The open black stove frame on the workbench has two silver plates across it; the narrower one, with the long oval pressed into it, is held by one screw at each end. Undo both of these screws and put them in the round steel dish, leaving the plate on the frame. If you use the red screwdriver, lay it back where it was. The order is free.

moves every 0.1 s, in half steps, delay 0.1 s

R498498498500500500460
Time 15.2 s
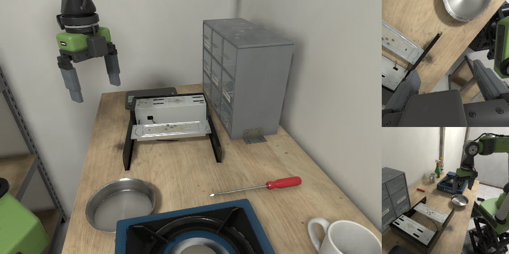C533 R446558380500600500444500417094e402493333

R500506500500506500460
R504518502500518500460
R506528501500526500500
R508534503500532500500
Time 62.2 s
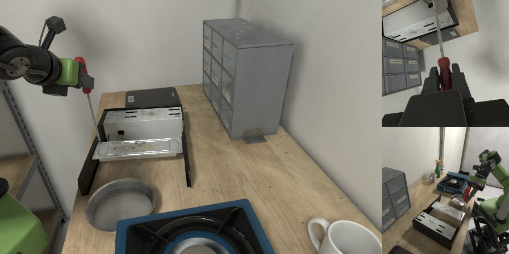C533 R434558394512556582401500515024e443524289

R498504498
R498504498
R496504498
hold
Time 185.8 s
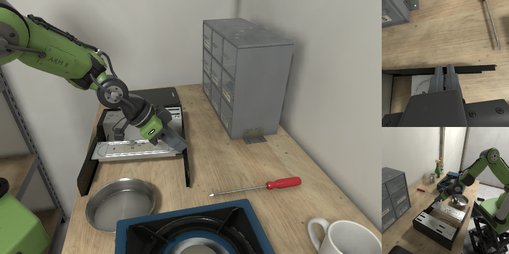C533 R492600384562577518528501404007e430512334

R498498500500462500500
R498498500500462500500
R498498500498464500500
R498496498498478500500
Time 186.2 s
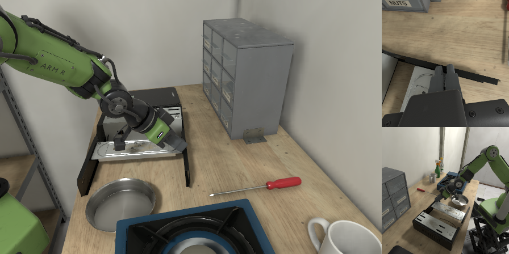C533 R492600384554577535554501416007e433511324

hold
R500496498500500498500
hold
hold
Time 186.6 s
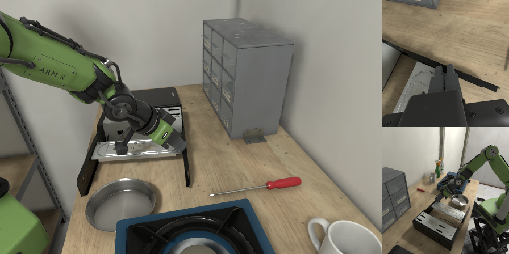C533 R492600384551577538560500420007e433511323

R500496498500500500510
R500496498500500500506
hold
hold
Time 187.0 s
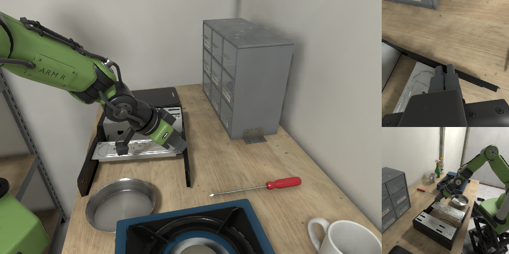C533 R492600384551577538560500420009e433511323

hold
hold
R496498500500502500500
R496498498500516500500
R498498498500532500500
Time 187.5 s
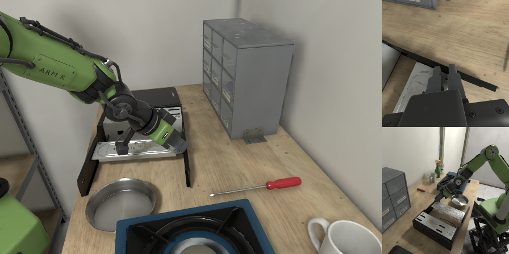C533 R492600384552577537558500418013e433511325

R498498498500538500500
R498498496500538500500
R500496496500540498500
R500496496500540498500
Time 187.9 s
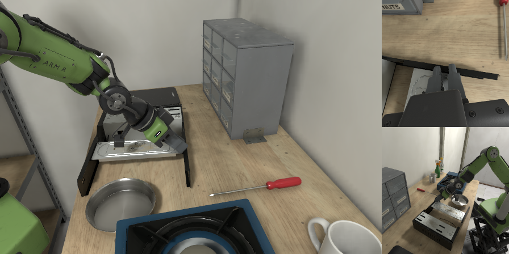C533 R492600383560577522533501406013e430512334

R498498496498540500500
R497498494498540500500
R498498496500538500500
R498498496500538500500
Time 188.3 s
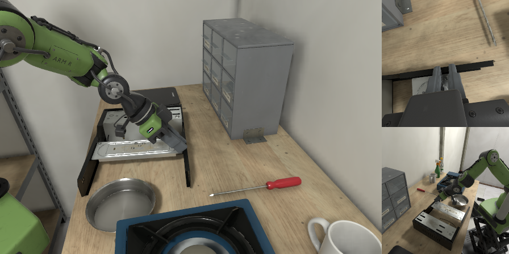C533 R492600383564577503504500400013e428516344

R498498496500540498500
R498498496498540498500
R498498496498538500500
R497498494500536500500
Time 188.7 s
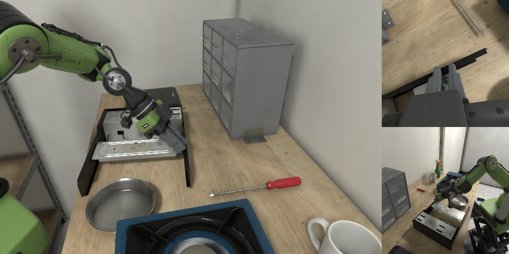C533 R492600382562577484475500403013e426523354

R498498496500522500500
hold
hold
R498496498500500498500
